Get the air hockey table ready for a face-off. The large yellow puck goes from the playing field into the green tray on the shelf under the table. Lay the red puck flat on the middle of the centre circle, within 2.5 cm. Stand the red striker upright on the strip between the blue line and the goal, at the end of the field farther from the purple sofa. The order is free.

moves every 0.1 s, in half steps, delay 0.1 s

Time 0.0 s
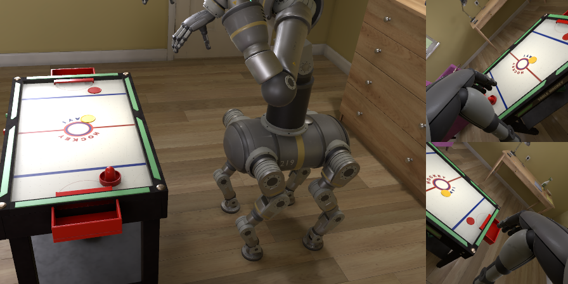C533 R463624665500600500404500473080t513490603i518589604m503590605r489590602l476588586e478607746 L496626567500600500596500527081t513510603i518411604m503410605r489410602l476412586e556636529

hold
R490492505 L489506488t500497501i500503501m500504500r500504500l500503501e517490493
R472480513 L474512466t500493501i500507501m500507500r500507500l500505503e539472481
R456468520 L457520446t500490501i500510501m500510500r500510500l500507504e552456474
R446464524 L446526431t500489500i500511500m500511500r500511500l500506503e550454477
R446462524 L439528421t500489500i500510500m500511500r500511500l500507503e526474489
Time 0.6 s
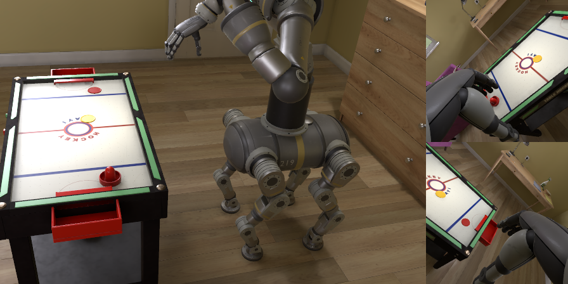C533 R457619668500600500404500473080t513490603i518589604m503590605r489590602l476588586e479606748 L489629559501600500596499527071t513502605i518420606m503419605r490418602l476418589e563631526

R452466521 L437530420t500489500i500511500m500512500r500511500l500507502
R460474515 L434532420t500493500i500503500m500502500r500506500l500507502
R470480513 L436530422t501482498i500509499m500505499r500505500l500507501
R482486508 L437528420t500498500i500501500m500502500r500501500l500504500e465524515
R493494505 L437528420t500496500i500503500r500502500
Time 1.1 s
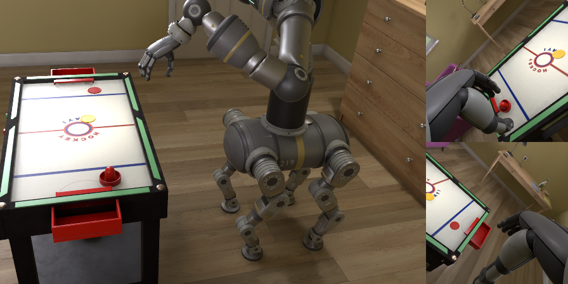C533 R446612673500600500404500473080t513490603i518589604m503590605r489590602l476588586e481604750 L473637538500600500596499527042t513485604i518432605m503429605r490430602l477428592e563630526

L436530422t499506500i500499500
L437530423t500504500m500501500
L437530423
L437528420
L442528427
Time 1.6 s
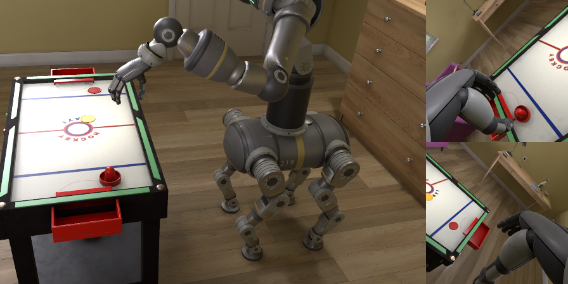C533 R446612673500600500404500473080t513490603i518589604m503590605r489590602l476588586e481603750 L456645517501600500596499527045t513489604i518432605m503432605r490432602l477429591e551633530

L447524437
L465516458
L485506481
hold
hold
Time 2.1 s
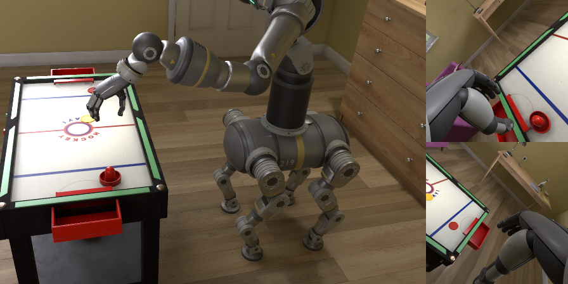C533 R446612673500600500404500473080t513490603i518589604m503590605r489590602l476588586e481603750 L447649505500600500596500527045t513489604i518432605m503432605r490432602l477429591e539631533

hold
R497508500 L499508501
R496522499501500499500e486526495 L497524500501500499500e494526498
R494538498501500496500e474548493 L497544500501500496500e491550492
R491554495e467564492 L496560499e492568488
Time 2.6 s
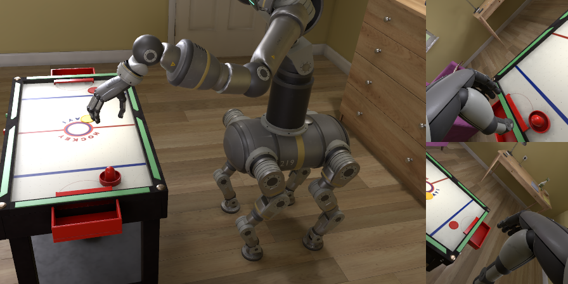C533 R446615673501600501404501473080t513490603i518589604m503590605r489590602l476588586e480605750 L447653505501600500596499527045t513489604i518432605m503432605r490432602l477429591e539633533

R494556498e471564496 L497558497e496570486
R501550501500500500500e474562499 L503552500500500500500e499566486
R501544501e473556497 L503546500e499558486
R499542499e473554494 L500542500e499554486
R500540500e474550496 L500538500e499552486
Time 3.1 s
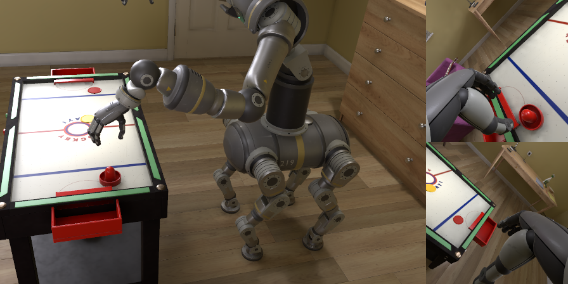C533 R444629672503600501404503473080t513490603i518589604m503590605r489590602l476588586e472622748 L446668505503600501596497527045t513489604i518432605m503432605r490432602l477429591e538651530

R503538503e474550496 L501536501e499550486
R501538501e474550493 L500536500e498550487
R501540499e476550494 L500536500e499548489
R503534500e477546493 L500532500e501544487
R504532501499500501500e478546494 L501532501500500503500e502544489
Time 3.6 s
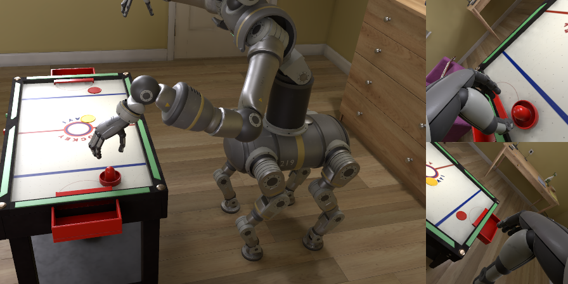C533 R445640672503600501404503472080t513490603i518589604m503590605r489590602l476588586e466635747 L446679505503600500596497527045t513489604i518432605m503432605r490432602l477429591e538664526

R504534501e478546494 L500532500e501544490
R503532500500500503500e478544491 L500528500e501542490
R503522500e475536489 L500516500499500501500e499534489
R504508501500500503500e484522491 Le501520493
L501496499500500503500
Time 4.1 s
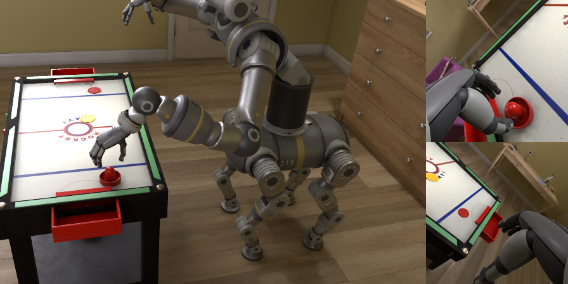C533 R445647673501600500404501473080t513490603i518589604m503590605r489590602l476588586e460647745 L446685505501600500596499527045t513489604i518432605m503432605r490432602l477429591e538675523

L503494500
hold
hold
L499508501t500499500l500502500
L499522501t500496500i500504500m500504500r500504500l500505500
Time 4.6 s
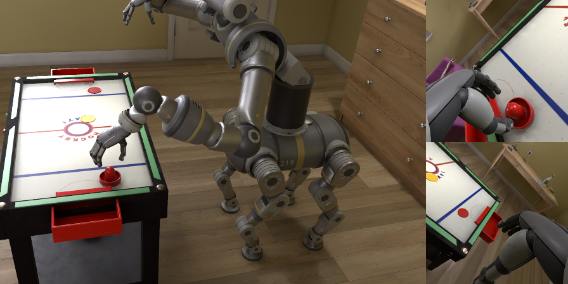C533 R446647673500600500404500473080t513490603i518589604m503590605r489590602l476588586e459648744 L446684505500600500596500527045t513489604i518432605m503432605r490432602l477429591e538676523

L496540504t500495500i500505500m500505500r500505500l500506500
L496546504t500495500m500505500r500505500l500506500
L499540504499500499500t500496500i500504500m500505500r500505500l500506500
L500532500t500496500i500505500m500505500r500505500l500506500
L500526500t500496500m500505500r500505500l500506500
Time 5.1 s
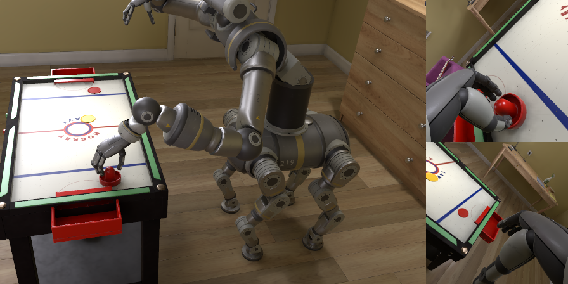C533 R446647673500600500404500473080t513490603i518589604m503590605r489590602l476588586e459648744 L446693506500600500596500527033t513484604i518438605m504438605r490438602l477438591e539679525

L500514500t500496500i500504500m500505500r500505500l500505500
Lt500496500i500504500m500505500r500505500l500505500
Lt500496500i500504500m500505500r500505500l500505500
L500502500t499499500i500504500m500503500r500505500l500505500
Lt499501500i500505500m500499500r500505500l500505500
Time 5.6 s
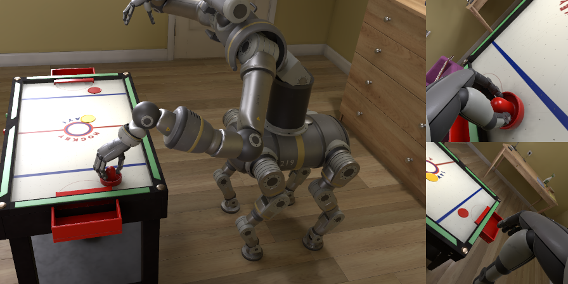C533 R446647673500600500404500473080t513490603i518589604m503590605r489590602l476588586e459648744 L446696506500600500596500527023t513480605i518444605m503444606r490446602l477446591e540680525

L500500500t500496499i500501500m500501499l500501500
L500494500t501489498i500502499m500503499
L500488500t501487497i500502499
L500478500t501491498
L500472500i500505498m500504498
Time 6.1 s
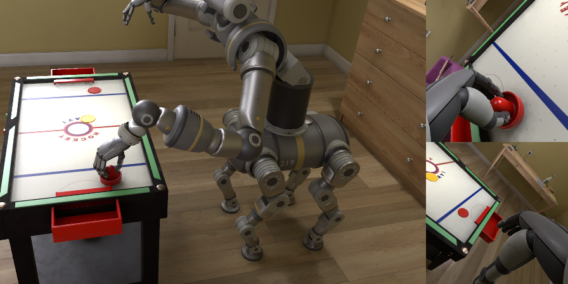C533 R446647673500600500404500473080t513490603i518589604m503590605r489590602l476588586e459648745 L446694506500600500596500527021t513478604i518444605m503444606r490450602l477448591e540680525

L500472500m500505498
L500476500
L500486500t500492498i499504499m500504499
hold
L500500500
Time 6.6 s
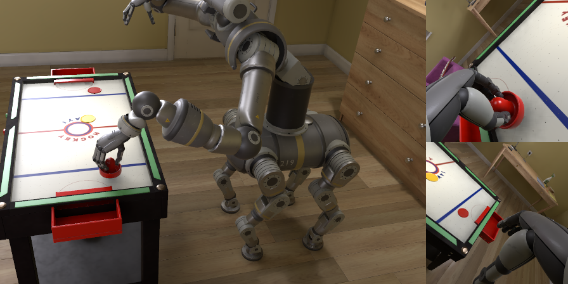C533 R446647673500600500404500473080t513490603i518589604m503590605r489590602l476588586e459648744 L446689506500600500596500527021t513478604i518444605m503445605r490450602l477448591e538677524

hold
L499500504
L489500522500502500500
L476500545500504500500
L464500567500504500500
